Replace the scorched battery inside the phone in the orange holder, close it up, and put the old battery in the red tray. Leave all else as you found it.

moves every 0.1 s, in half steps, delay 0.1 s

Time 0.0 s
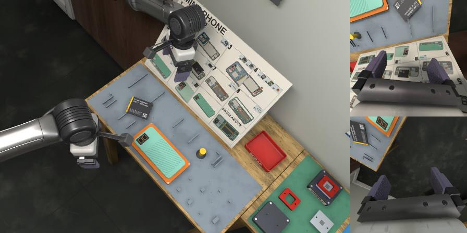C567 R470718316509600502502502400094e388668289 L524725383493599487468510594094e479708448

hold
L498500499
L496502495497502501500
L490506490493506501500
L481508485488508500500e492500514
L471510477483512502500e493500521
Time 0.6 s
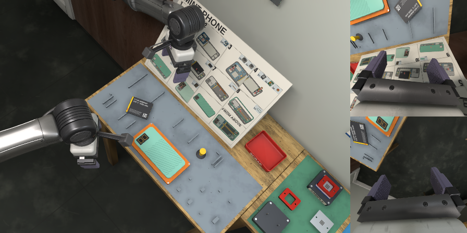C567 R470718316509600502502502400094e388668289 L523726381492598483471514595094e478708449

L464512474480514503500e487500523
L454514468475516504500e484500525
L442512464469516506500e481500531
L431508460466516509500e479498534
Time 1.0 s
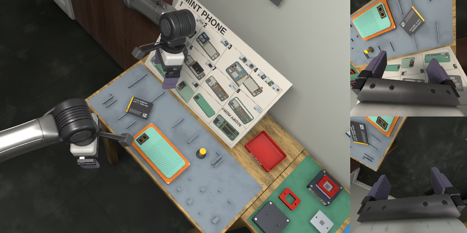C567 R470718316509600502502502400094e388668289 L514729375487594468481529594094e475708455

L422504459462516511500e475496537
L412500461457514515500e472496542
L401492464454512521500e470494545
L394482469455508523500e470492547
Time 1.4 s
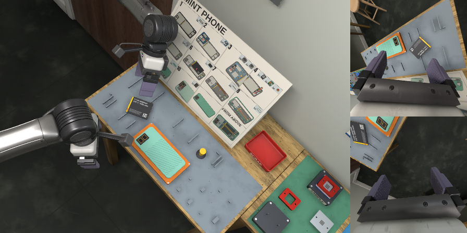C567 R470718316509600502502502400094e388668289 L496729366474579444487554583094e469707464

L394474473453502527500e468488551
L394466481453496531500e467486552
L398458490456490535500e466482554
L408454497460484540500e466480554
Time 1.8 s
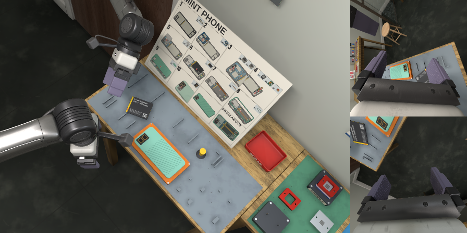C567 R470718316509600502502502400094e388668289 L473723361461549422473575560094e461704475

L417452505463478542500e467478555
L430454512470474543500e468474553
L444460519479468546500e469472552
L457470524486464547500e469470552
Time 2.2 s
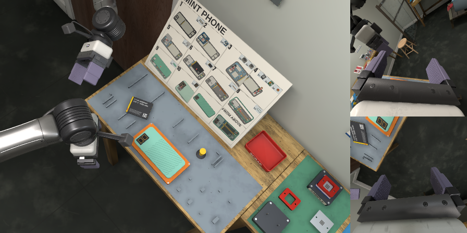C567 R470718316509600502502502400094e388668289 L456713362467515407441573533094e454699486

L465482531494462545500e472468551
L471494536503460545500e474466547
L475506541510460544500e475466546
L477516547518462542500e474466543
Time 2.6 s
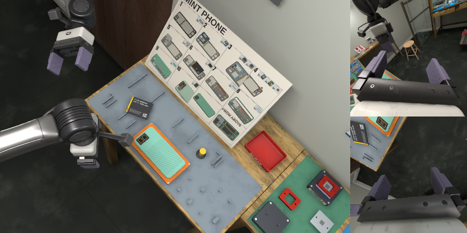C567 R470718316509600502502502400094e388668289 L448710369492506400413548510094e448692497

L475524550524464539500e476466539
L471530553526468535500e478468536
L467534555528472532500e480468532
L466536559532476529500e484468530
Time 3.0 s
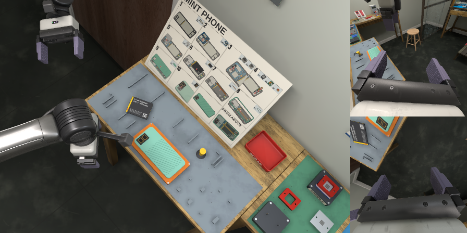C567 R470718316509600502502502400094e388668289 L442716380514525404403521492094e443684505

L464534558531480526500e488472526
L464530553529484523500e490476522
L465524547526488519500e490478518
L471520541524490515500e492482514
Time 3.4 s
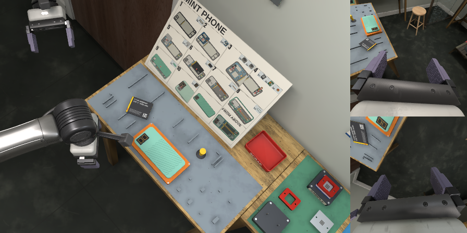C567 R470718316509600502502502400094e388668289 L434723393520549415402506481094e440679510

L475516534518494512500e494486511
L481510526513496509500e497490510
L489504517509498505500
L495502504
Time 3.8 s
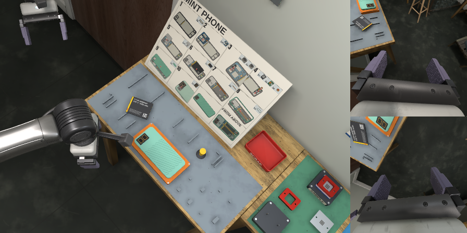C567 R470718317509600502502502400094e388668289 L429726400519561423403500477094e439676512

hold
hold
hold
hold
R499500502
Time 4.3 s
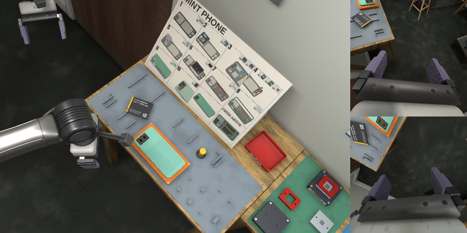C567 R470718316509600502502502400094e388668289 L429726400519562423403500477094e439676512

R497504505503498499500
R492508510508496498500
R487512516511492497500e478518511
R484516521515490494500e470526518
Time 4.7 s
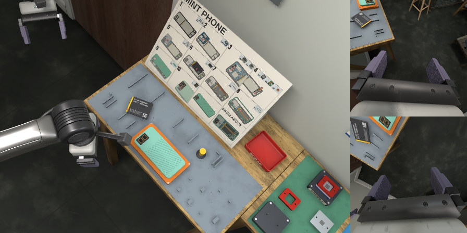C567 R468719318510599507505507400094e386670290 L429726400519561423403500477094e439676512

R480518528518488492500e464528519
R476520530521488491500e457528520
R472520530522486489500e450532525
R468520533524486486500e442532530
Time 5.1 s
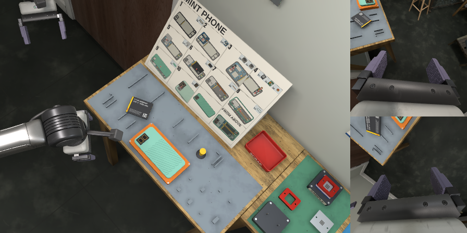C567 R463724325516596524516521404094e377676295 L429726400519561423403500477094e439676512

R463520534523486483500e436530533 L499500502
R459518532522486480500e430528537
R459514530520488477500e425524541
R454512525519490474500e422518542
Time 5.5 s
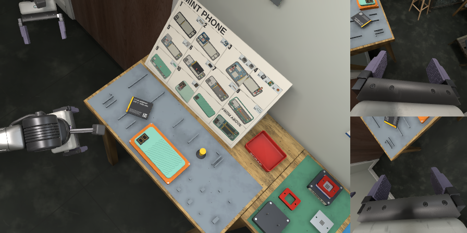C567 R455727332526587541529533410094e362682303 L429726400518562423403500477094e439676512

R452512521517490473500e420512543
R449508518513492473500e420508545
R448504512508494473500e419500544
R448504508504496472500e421492543
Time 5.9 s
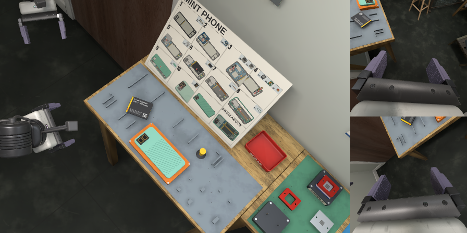C567 R444729336540576551542535416094e344684312 L429726400518562423403500477094e439676512

R448502503501498473500e425486541
R447500501498498474500e429482538
R448496499495498477500e432478536
R450494495492500477500e437474532
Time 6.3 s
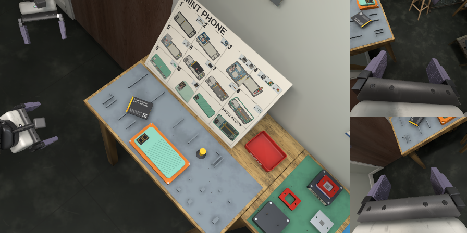C567 R432729336554567551549524416094e328680321 L429726400518562423403500477094e439676512

R453494495490500481500e443472528
R457494495491498484500e453472524
R461494492490498485500e459472521
R465494492489500487500e464472516
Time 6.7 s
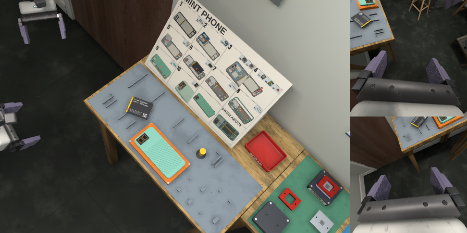C567 R423727334562563547552511416094e317673326 L429726400518562423403500477094e439676512

R472494494490500490500e470476513
R478494495490500492500e476480510
R481496497494500494500e483484506
R488496498496498495500e488488505
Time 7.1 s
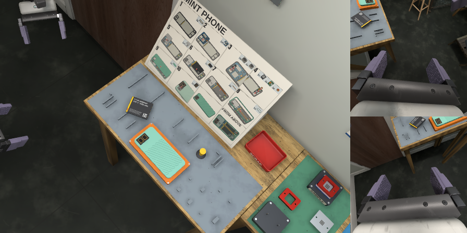C567 R417726333566562542553502415094e311669328 L429726400519562423403500477094e439676512

R494498499
R498500499498500499500
hold
hold
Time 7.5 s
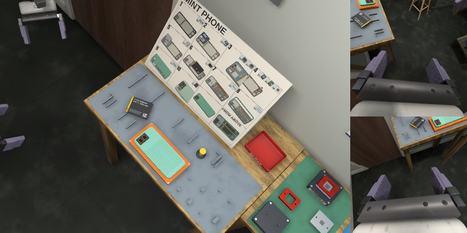C567 R416726333567562542553500415094e311668329 L429726400519562423403500477094e439676512

hold
B504500506
B513500516
B523500529
B533499541
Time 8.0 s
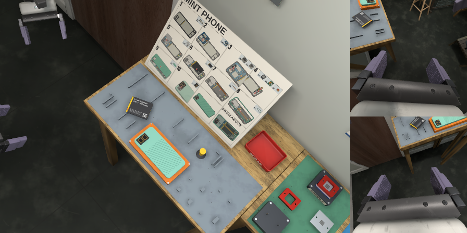C567 R421726331565562544556500417094e318668320 L431726398521562424404500474094e438676509

B542498551
B549496560
B555493567
B559490572
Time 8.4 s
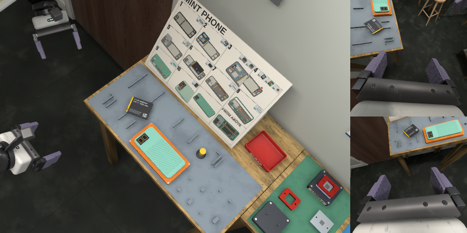C567 R447726318557562554569500427094e349668288 L446726386533562428409500458094e434676495

B561487575
B560483576
B558479574
B554478571
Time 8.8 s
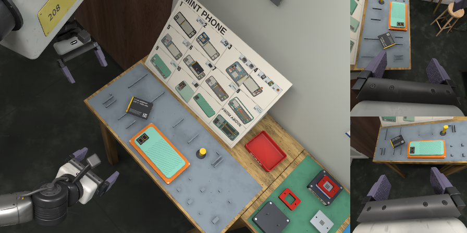C567 R483726303544562566583500445094e394668252 L467726369549561438421500439094e429676473

B548477566
B540477558
B533480548
B525484538
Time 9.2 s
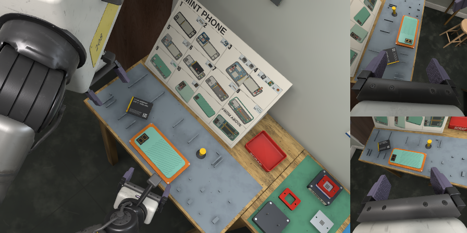C567 R512726294530562573592500462094e431668228 L483726356559561448434500425094e426676452

B516488526
B508493514
hold
hold
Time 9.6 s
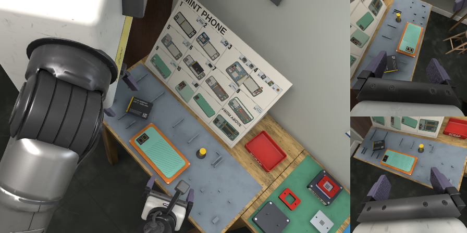C567 R521726292525562575595500468094e442668222 L488726351563561452440500420094e425676445

hold
hold
hold
hold
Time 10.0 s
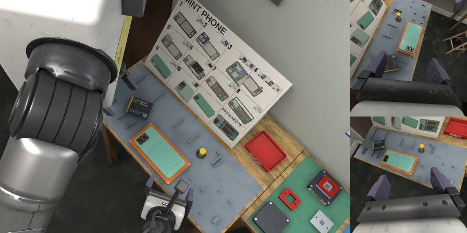C567 R521726292525562575595500468094e442668222 L488726352563562452439500420094e425676445

hold
R509506512500496500484 L509506491500502500496
R521516525500492500500 L519516483502504501500
R536526543500486500500 L534526471502504501500
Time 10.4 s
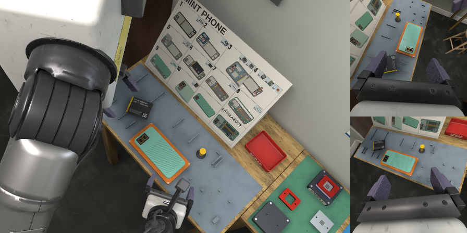C567 R523727295523562575596500471094e444672224 L490727350562562452438501421094e427679444

R545536559497480501500 L543534460503506504500
R555542569497476501500 L553542449503510504500
R560544574498474499500 L560548444503512504500
R561546577498474499500 L564550442503510504500
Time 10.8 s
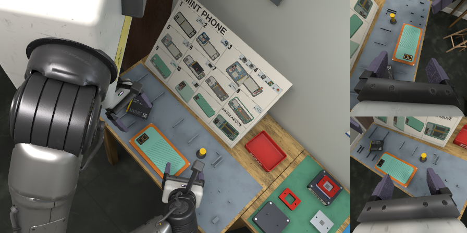C567 R534736309510562578599500488078e460688236 L501736340558564449434501425090e440692436

R559546576497474501500 L560548441504510505500
R555544571497472501500 L556548444503512506500
R549540561497474501500 L555546450502510505500
R535534544500482500500 L544540461503508504500
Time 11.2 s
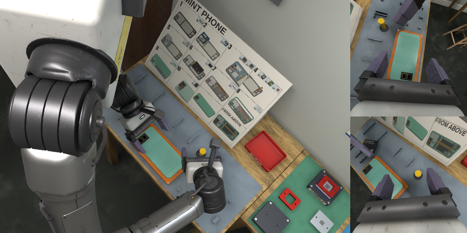C567 R546746325493564577600500508078e480697250 L514747328552567447428500430090e458703426

R521526528500490500500 L529534468502508501500
R507516513 L520530477502504501500
L516528484
L512526486
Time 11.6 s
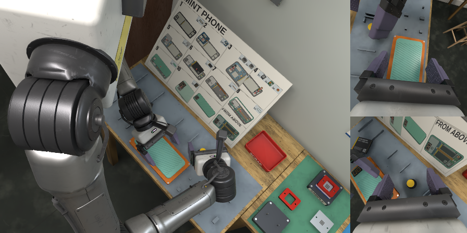C567 R549750329490563577599500513078e485699254 L520754322549568446426501433090e465706420

L508524490
L505514496
hold
hold
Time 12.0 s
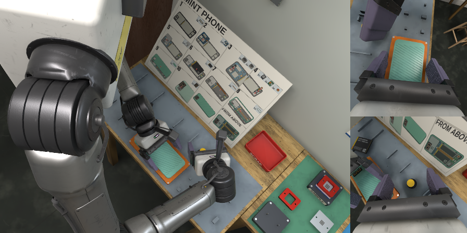C567 R549750329490564577599500513078e485699254 L521757321549568446426500433090e466706418

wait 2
R501512503500500500460 L500504500499500502482
R501524507500500500460 L500506500
R500528509500500500460
R501530507500500500460
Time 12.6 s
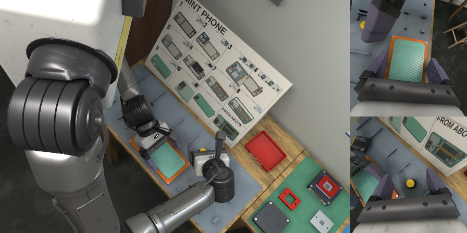C567 R549753330490563577599500513068e485700257 L521758321549568446426500433090e467706418

R500528504500500500460 L500500500
R499522502500500500460e498508517
R500512500500500500460
R500504500500502500463 L500502500500500500494
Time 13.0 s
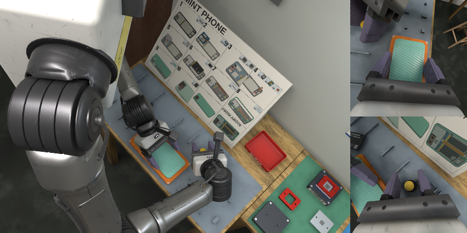C567 R549758331490563577599500513032e485701260 L521758321549568446426500433077e467706418

L499506502
L498512504502500501500
L497518505504500502500
L496522507
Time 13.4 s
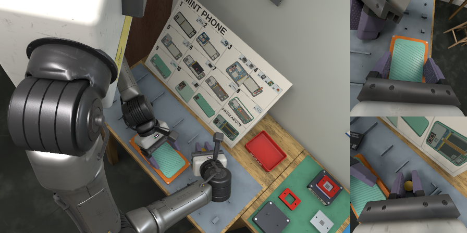C567 R549759330491563577599500512018e485701260 L521758321549568446426500433077e466706418

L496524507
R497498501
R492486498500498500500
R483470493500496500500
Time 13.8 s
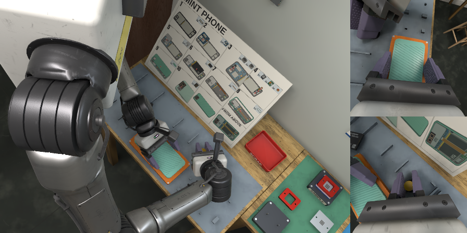C567 R549758330490563577599500512018e485701259 L521758321549568446426500433077e466706418

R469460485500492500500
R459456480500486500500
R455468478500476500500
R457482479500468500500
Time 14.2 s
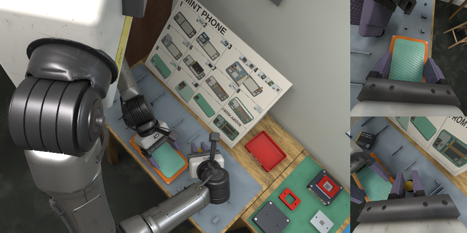C567 R542750326485564575598500520019e481698251 L521758321549568446426500433077e466706419

R455490478502464501500
R452494476502464501500
R452500476499464502500
R457502479499464502500
